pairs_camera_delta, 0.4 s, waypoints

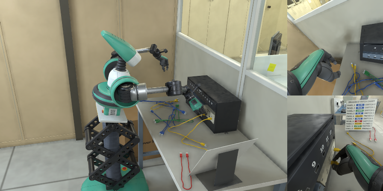R 444 128 1944, 60 69 40, 14 41 -90, 0, tips 11 38 123, 16 60 125, 7 45 63, -10 43 56, -22 42 51. L 184 -219 2243, 18 94 29, -58 33 -74, 14, tips 15 -26 125, 15 -67 126, 7 -43 74, -10 -40 66, -21 -39 60. Base. Camera 1776, 0 -91 -41

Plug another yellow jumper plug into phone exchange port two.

R: position x=+17 y=-1 z=+8 rotation rx=+2.3 ry=+2.1 rz=+1.2 thumb thumb_x=+7 thumb_y=+28 thumb_z=-13 index index_x=+6 index_y=-31 index_z=-15 middle middle_x=+0 middle_y=+0 middle_z=+0 ring ring_x=+0 ring_y=-1 ring_z=+0 little little_x=+0 little_y=+0 little_z=+0 | L: position x=+3 y=+1 z=+2 rotation rx=-0.1 ry=-0.1 rz=+0.2 grip=+1 thumb thumb_x=+1 thumb_y=+0 thumb_z=+0 index index_x=+0 index_y=+0 index_z=+0 middle middle_x=+0 middle_y=+0 middle_z=-1 ring ring_x=+0 ring_y=+0 ring_z=+0 little little_x=+0 little_y=+0 little_z=-1 | base forward=+0 left=+0 turn_left=+0.0
